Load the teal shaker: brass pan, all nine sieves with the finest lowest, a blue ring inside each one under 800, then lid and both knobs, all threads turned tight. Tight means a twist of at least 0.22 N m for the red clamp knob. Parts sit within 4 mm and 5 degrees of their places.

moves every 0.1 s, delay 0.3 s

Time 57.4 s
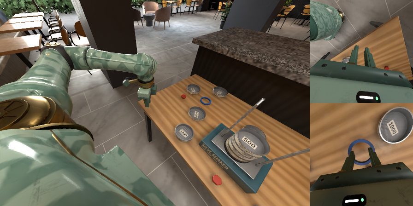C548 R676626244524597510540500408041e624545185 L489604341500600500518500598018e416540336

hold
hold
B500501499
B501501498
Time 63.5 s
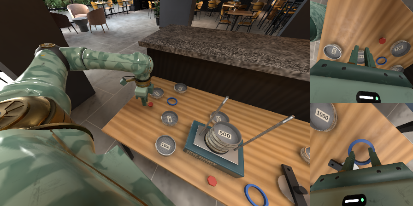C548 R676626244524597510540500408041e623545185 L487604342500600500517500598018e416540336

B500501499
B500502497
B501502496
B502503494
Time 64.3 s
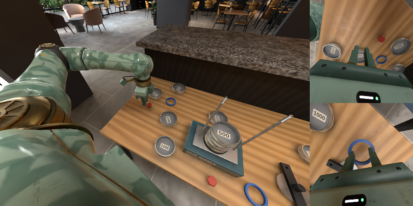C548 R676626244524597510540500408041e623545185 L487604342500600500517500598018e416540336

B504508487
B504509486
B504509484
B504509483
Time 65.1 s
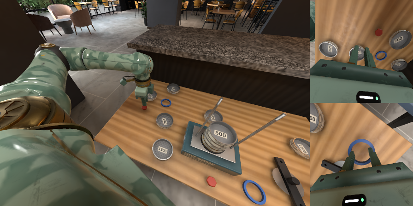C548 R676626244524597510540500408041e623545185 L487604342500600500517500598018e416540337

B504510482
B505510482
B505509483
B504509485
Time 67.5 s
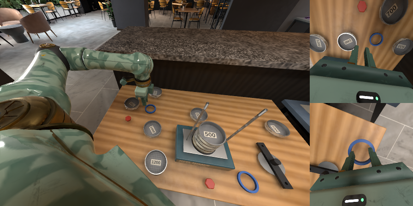C548 R676626244524597510540500408041e623545185 L487604342500600500517500598018e416540336

R485493504500497500500 L503505512500500500512
R469487510500494500500 L505511526
R456481514500492500500 L508517537
R450479516500491500500 L509519542
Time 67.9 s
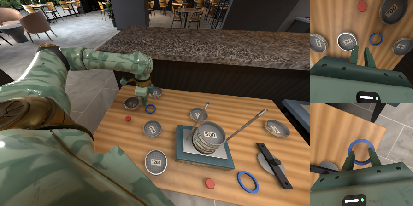C548 R676626244524597510540500409041e623544184 L487604343500600500517500598018e416541336

R448479516500490500500 L510520545500499499500
R447478517500490501500 L510520546
R447478517500490501500 L510520546
R447478517500490501500e500488504 L510520546
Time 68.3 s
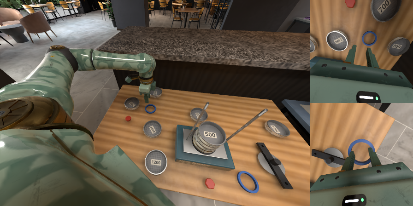C548 R657618250523596513551500414041e623539178 L491611358499600499517501598030e424544339

R446478516500490501500 L510520546501499500500
R447478516500490501500 L510520543
R446479517500490501500 L509517536
R447478517500490500500 L507512527
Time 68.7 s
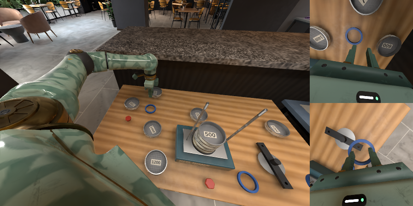C548 R633609258520596517564500423041e623535179 L495621380499600499516501599030e436549342

R447478516500490500500 L503506515
R446476515500490501500e499483527
R446477515499490501500
R447477514499490501500
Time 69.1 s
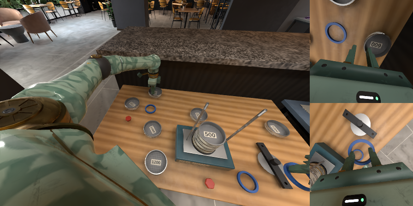C548 R614601264518596519573500432041e623531186 L498626391499600499516501599030e447553343

R446477514500490501500
R447477514500490500500
R446480517500489500500
R447484522500488501500
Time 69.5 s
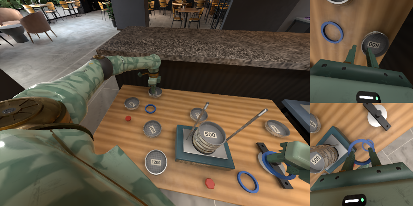C548 R592591269515597521582500443041e622524199 L498626391499600500516500599030e447553343

R454493528500486501500
R462503533500484501500
R471513536500484501500
R480520537501485501500
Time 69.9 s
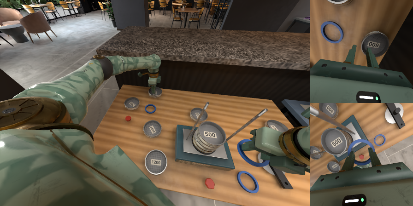C548 R569584279511597523591499459041e616519218 L498626391499600500516500599030e447553343

R489521533501487500500
R494520527501489500500
R498512516
R500505506501498500500
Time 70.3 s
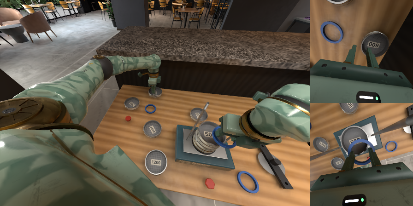C548 R560589292506597525597500477041e609524232 L498626391499600500516500599030e447553343

hold
hold
hold
hold
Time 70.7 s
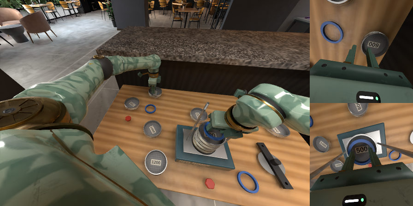C548 R559594298504597525599500484041e608526235 L498626391499600500516500599030e447553343

hold
R501499500
hold
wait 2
R499507499 L500509500
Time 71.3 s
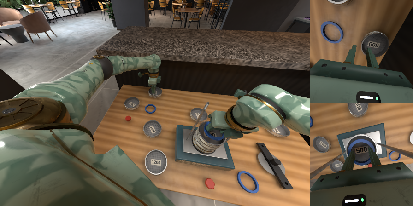C548 R559594298504597526599500484041e608526234 L498626391499600500516500599030e447553343

R498515500 L500519500
R498517500 L501525500
R499513499e499505502 L500524501
R499511499e500504501 L501523500
R500510499e500505501 L500520500
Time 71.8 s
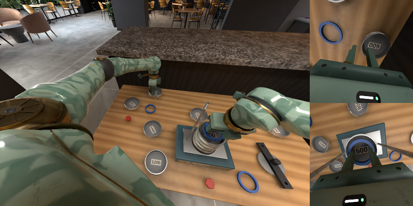C548 R559598298504597526599500484041e608529235 L498631391499600500516500599030e449556343

R500507499e500504501 L500512500
L500503500
hold
hold
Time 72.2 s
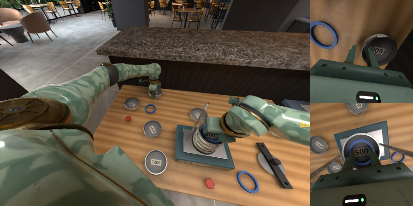C548 R559602298504597526599500484041e608531236 L498640392499600500516500599030e453560342

R499501500500500500497 L500499500500500499470
hold
hold
R500500499
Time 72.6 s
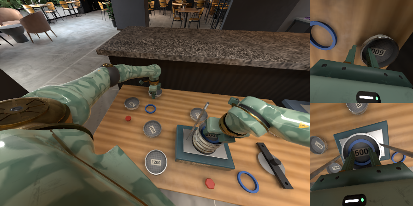C548 R559602298504597526599500484040e608531236 L498640392500600500516500599029e452560342

R500497499500500500492 L500497499
R500486499 L500484498e494488503
R500475498500500500494 L501469495500499500500
R499471491500502500500 L504464480501498500500
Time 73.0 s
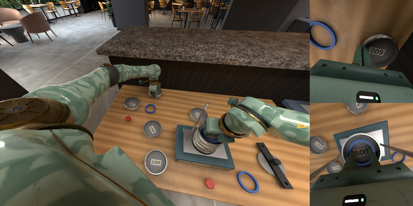C548 R559603298504597526599500484030e608531236 L498640392500600500516500599004e452560342

R498476480500504500500 L509469462500497500500
R498488466500507500500 L512476452500497500500
R500501455500509500500 L513480448499496500500
R510514454500505500500 L514483446499496500500
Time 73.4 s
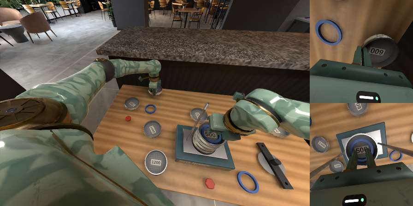C548 R559594295505597526598500483024e609525233 L500630386500600501514499599004e444553343

R522522461499500500500 L514483446499496501500
R533528471 L514483446499496501500
R538530479499501500500 L513483447499496500500
R540531483500503500500 L512484446499496500500
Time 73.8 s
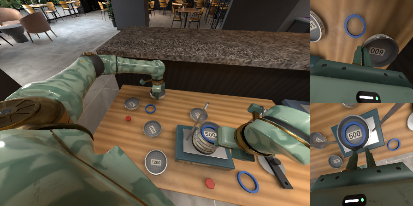C548 R563597277507596526597500475024e616526221 L506621363500600501508499600004e439548343

R540531485500504500500 L510484446500497500500
R541531485500504500500e508514467 L509484446500498500500e512488502
R541531485500504499500 L507484445499498500500
R541530485500504499500 L505484445499498500500
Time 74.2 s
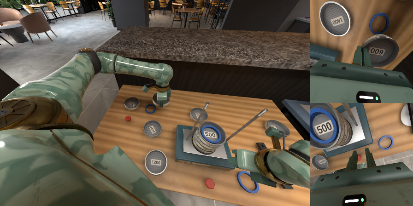C548 R577608270507597525596500473024e622534205 L511616344500600500503500600004e440545343

R540529485500504500500 L503485444
R533524487500504500500 L500485445500499500500
R525518490 L499485444
R513509495 L500485444
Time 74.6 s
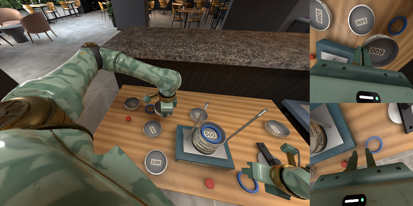C548 R596622264508597524594500467024e624540193 L513609319500600500500500600004e447541345

R504503498500501499500 L503484445
L509483447499501500500
L516482449
L524481452499502500500
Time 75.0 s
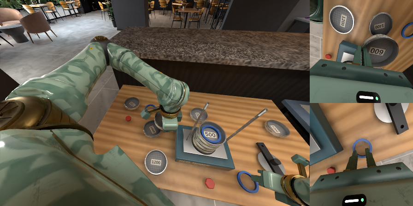C548 R602627262509597524594500465024e624542189 L514604299500600501499499600004e462535344

L530480455500502500500
L536480460500502500500e553484472
L541481467e545489472
L546483478
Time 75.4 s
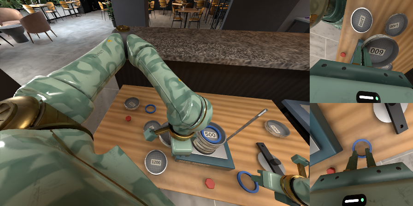C548 R602627262510597524593499464024e624542189 L521597279500600500501500600004e485526337

L548485490499499499500
L546490505499497499500
L540495519500495499500
R500500500 L533500530500494499500
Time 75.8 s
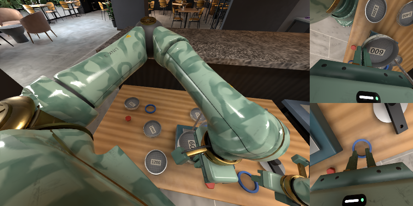C548 R602627261510597524593499464024e624542189 L538589267499600500502500600004e501522326

L528503535501494499500e497511505
L522504533501494499500
L517503527501495499500
L510501516
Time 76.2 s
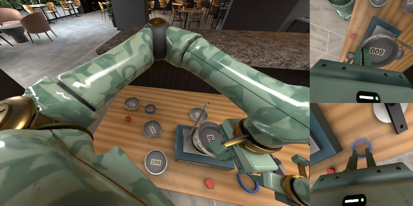C548 R602627261510597524593499464024e624542189 L554588276499600499495501600004e502525326

L504500507500499500500
hold
hold
hold
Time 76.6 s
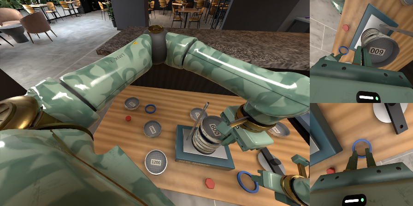C548 R602628262510597524593499464024e624542189 L560590286500600500490500599004e501527327

hold
R499507500 L500505500501500499500
R499514500 L501511500502500498500
R499518500 L501513500
R500518500e499508507 L500510500
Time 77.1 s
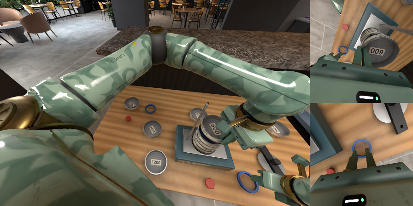C548 R602629262510597524593500464024e624543189 L560591286501600500489500599004e501528327

R499518500e499508507 L500508500
R499518500e499509505 L500508500
R499517500e499510504 L500505499
R500515500e499509503 L499502499
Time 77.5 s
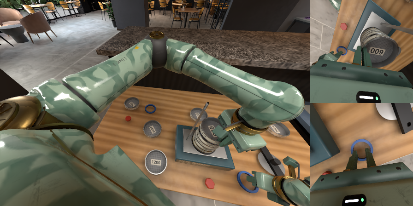C548 R602636262510597524593499464024e623547192 L561595286502600501489499599004e502531327

R499509499e499505501
Re500501500
R500500500
hold
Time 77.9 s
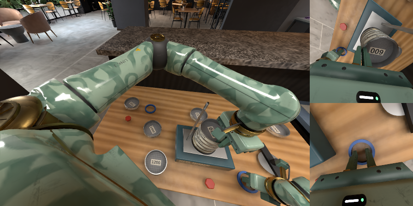C548 R602643262510597524593500464024e623550193 L561597286501600501489499599004e502532327

R500499500500500500520 L500500500500500500514
hold
hold
hold
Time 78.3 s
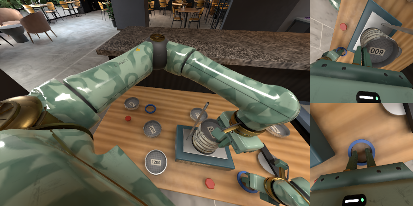C548 R602642262510597524593500464040e623550193 L560597286501600501489499599018e502532327

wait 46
R500497500 L499497500
R499483500 L499486500
R497467501500499500500 L497475498500500500512
R489456502500498500500 L486476492500498500500
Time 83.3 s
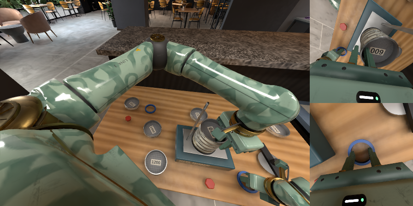C548 R602642262510597524593500464040e623550193 L560596286501600501489499599018e502532327

R480451505500496500500e502474500 L473484485499495500500
R474450507500494500500e501473505 L460496483499493500500
R471450508500493500500e499473511 L452504486499493500500
R470453509500494501500 L448507498500494501500
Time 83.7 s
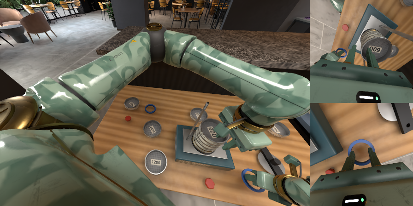C548 R598626263509597525594500467040e624542191 L555588283502600501486499599030e499524328

R468454512500495501500 L448507512500495501500e462502522
R467454515499496500500 L449509522500495501500
R466456518499497500500 L452511528499496501500
R465458521 L456514533500496501500
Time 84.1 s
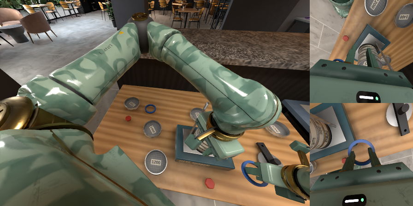C548 R586606267506596526597500475040e623531197 L535590282502600501477499597030e487522335

R465462524500499500500 L460517537500496501500
R466469530500498500500 L464520540500496501500
R467477536 L467521542500496501500
R473491539500497501500e478491542 L469521542501496501500
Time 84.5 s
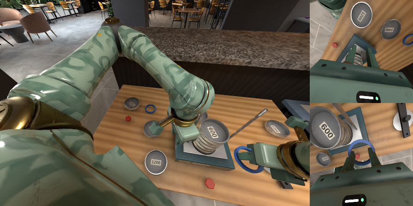C548 R572589275506597525598499478040e619521210 L517595294502600500472500596030e464527343

R479503539500496501500e481501537 L469521542501496501500
R487512535501496500500e485509530 L468521542501496500500
R492514528501497500500e489511522 L468520543501495500500
R497510515 L468519542501495501500
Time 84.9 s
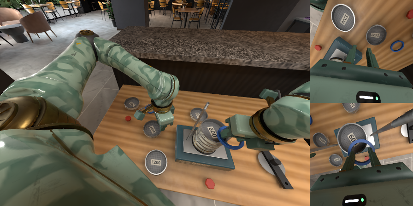C548 R561584290505597525598500482040e610517228 L504604311501600500466500594030e440535344

L469519542500495501500
L468518542500496500500
L468517542501495500500
L468516543501495500500
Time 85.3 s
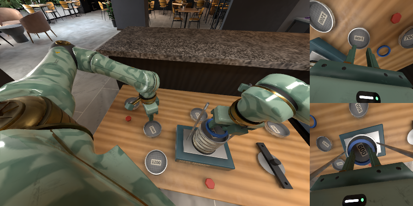C548 R559589298504597525599500484040e607521234 L490613329500600500460500592030e420540338

L468516543501495501500
L468516543501495501500
L469515542501495500500
L474512534500496500500
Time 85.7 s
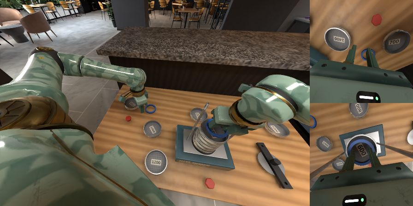C548 R559589298504597526599500484040e608521234 L477620347500600500454500589030e410542332

L481509526500497500500
L490504514501498500500
hold
hold
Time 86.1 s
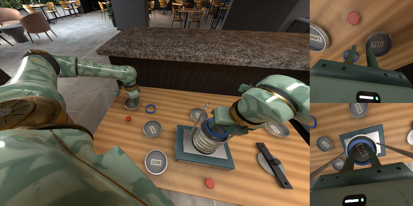C548 R559589298504597526599500484040e608521234 L466626361500600499449501586030e407543330

L500500499
R499501500 L500502500
R499507500 L500510500
R499513500 L501518499
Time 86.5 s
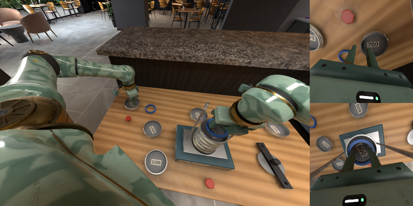C548 R559589298504597526599500484040e608521234 L465626363500600500448500586030e407543330

R499514500 L501523500
R500512499 L501524500
R500511499 L501522500
R500510499 L501520499
